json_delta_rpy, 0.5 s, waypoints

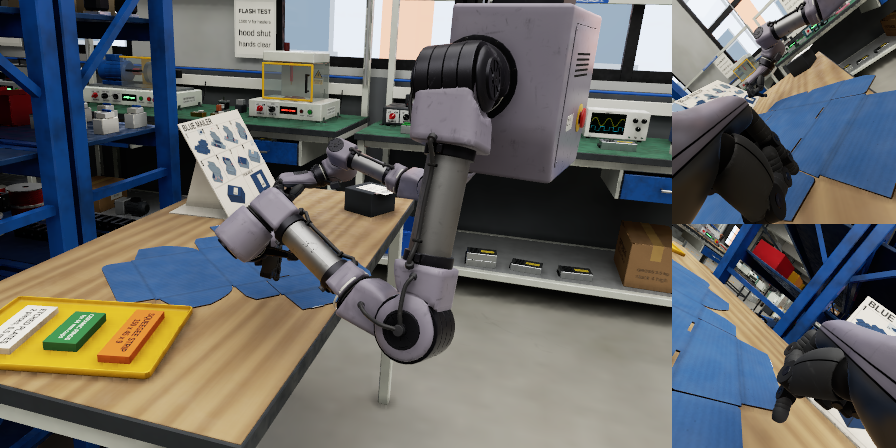R 679 -222 50, 36 30 -88, 68 57 47, 0, tips 29 79 61, 18 19 101, 5 44 74, -11 40 67, -27 38 59. L 401 159 51, 16 -34 -93, -39 84 -37, 0, tips 21 -44 80, 20 -47 125, 5 -44 75, -11 -40 66, -27 -38 60. Base. Camera -235 997 498, 48 -82 -30, -85 -52 4

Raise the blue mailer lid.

{"right": {"position": {"x": -2.1, "y": 1.6, "z": -21.4}, "rotation": {"roll": 0.0, "pitch": 0.0, "yaw": 0.3}, "thumb": {"thumb_x": -4.5, "thumb_y": -39.1, "thumb_z": 26.1}, "index": {"index_x": 2.0, "index_y": 29.3, "index_z": 18.2}, "middle": {"middle_x": 0.0, "middle_y": 0.0, "middle_z": 0.6}, "ring": {"ring_x": -0.4, "ring_y": -0.3, "ring_z": 0.6}, "little": {"little_x": 0.1, "little_y": 0.0, "little_z": -0.1}}, "left": {"position": {"x": -4.4, "y": 0.7, "z": -22.0}, "thumb": {"thumb_x": 0.3, "thumb_y": -0.5, "thumb_z": 0.6}, "index": {"index_x": 0.1, "index_y": 0.1, "index_z": 0.0}, "middle": {"middle_x": 0.0, "middle_y": 0.0, "middle_z": 0.7}, "ring": {"ring_x": 0.1, "ring_y": -0.2, "ring_z": -0.4}, "little": {"little_x": 0.1, "little_y": 0.0, "little_z": 0.1}}, "base": {"forward": 0.0, "left": 0.1, "turn_left": 0.0}}
